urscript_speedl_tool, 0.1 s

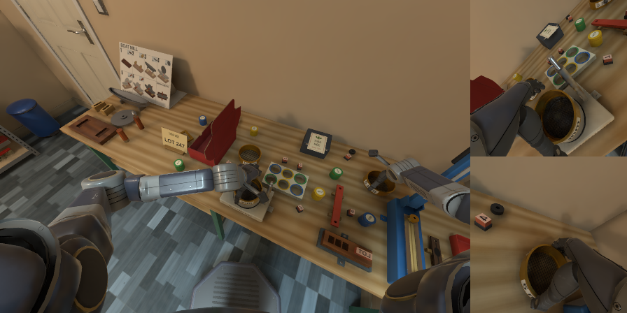R 626 686 379, -1 100 0, 84 1 54, 96, tips 16 -11 122, 21 110 121, 3 108 125, -13 105 121, -28 102 104. L 47 608 313, -3 100 -2, -57 -3 -82, 96, tips 15 26 115, 21 -119 115, 4 -120 117, -12 -120 113, -28 -114 95. Base. Camera 713, 0 80 60, 100 0 0

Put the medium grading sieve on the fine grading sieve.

speedl(in_tool([0.007, -0.034, -0.102, -0.01, -0.03, -0.09]), a=5) # right
rq_move(15) # right
set_thumb([0.000, 0.000, 0.000]) # right
set_index([0.000, 0.000, 0.000]) # right
set_middle([0.000, 0.000, 0.000]) # right
set_ring([0.000, 0.000, 0.000]) # right
set_little([0.000, 0.000, 0.000]) # right
speedl(in_tool([-0.009, 0.003, -0.225, 0.02, 0.04, -0.05]), a=5) # left
rq_move(0) # left
set_thumb([0.000, 0.000, 0.000]) # left
set_index([0.000, 0.000, 0.000]) # left
set_middle([0.000, 0.000, 0.000]) # left
set_ring([0.000, 0.000, 0.000]) # left
set_little([0.000, 0.000, 0.000]) # left
set_base([0.000, 0.000, 0.00])
